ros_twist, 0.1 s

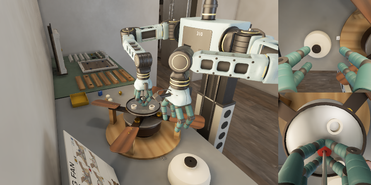R 391 -17 173, 0 0 -100, -99 15 0, 0, tips 19 -4 130, 19 7 131, -19 5 130, -19 -7 130. L 416 282 259, 0 0 -100, -1 -100 0, 55, tips 19 36 131, 19 -35 131, -19 -35 131, -19 36 130. Base. Camera 746 686 631, -38 -80 -46, -90 43 -1

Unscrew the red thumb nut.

right_twist: {linear: {x: -0.003, y: 0.000, z: 0.001}, angular: {x: 0.00, y: 0.01, z: 2.11}}
right_gripper: {position: 0.000}
right_thumb: {thumb_x: 0.000, thumb_y: 0.000, thumb_z: 0.000}
right_index: {index_x: 0.000, index_y: 0.000, index_z: 0.000}
right_middle: {middle_x: 0.000, middle_y: 0.000, middle_z: 0.000}
right_ring: {ring_x: 0.000, ring_y: 0.000, ring_z: 0.000}
left_twist: {linear: {x: 0.000, y: 0.000, z: 0.000}, angular: {x: 0.00, y: 0.00, z: 0.00}}
left_gripper: {position: 0.055}
left_thumb: {thumb_x: 0.000, thumb_y: 0.000, thumb_z: 0.000}
left_index: {index_x: 0.000, index_y: 0.000, index_z: 0.000}
left_middle: {middle_x: 0.000, middle_y: 0.000, middle_z: 0.000}
left_ring: {ring_x: 0.000, ring_y: 0.000, ring_z: 0.000}
cmd_vel: {linear: {x: 0.000, y: 0.000}, angular: {z: 0.00}}
